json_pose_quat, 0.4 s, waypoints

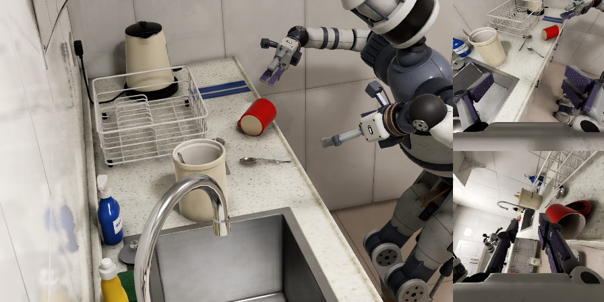R 351 -315 926, 61 79 -10, 20 -27 -94, 38. L 334 230 1014, 39 -76 -52, -90 -44 -3, 120. Camera 796 1392 1724, -15 -85 -51, -98 21 -7
{"right": {"position": [0.351, -0.315, 0.926], "rotation": [0.592, -0.731, 0.122, -0.316], "gripper": 0.038}, "left": {"position": [0.334, 0.230, 1.014], "rotation": [0.248, 0.738, -0.466, 0.421], "gripper": 0.120}}

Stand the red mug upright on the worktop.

{"right": {"position": [0.345, -0.331, 0.860], "rotation": [0.658, -0.679, 0.226, -0.234]}}
